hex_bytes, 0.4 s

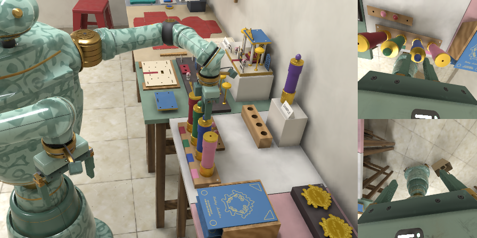R -236 656 572, 0 100 0, -66 0 -75, 110. L 117 715 958, 2 100 0, 17 -1 -99, 32. Base. Camera 941, 2 61 79, 100 -4 0

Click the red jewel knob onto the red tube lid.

80080080080080080000090B68868F800800800B64800800800
